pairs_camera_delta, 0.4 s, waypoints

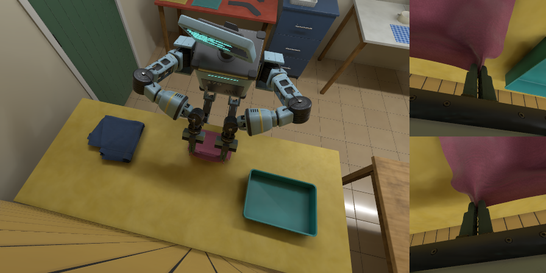R -70 77 1049, -14 83 54, 97 22 -8, 4. L 96 117 1034, -13 83 55, 97 21 -8, 4. Base. Camera 1126, 3 -47 -88

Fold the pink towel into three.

R: position x=+6 y=-31 z=+6 rotation rx=-4.6 ry=-0.6 rz=+0.1 grip=-4 | L: position x=+6 y=-31 z=+6 rotation rx=-4.7 ry=-0.7 rz=+0.2 grip=-4 | base forward=+0 left=+0 turn_left=+0.0
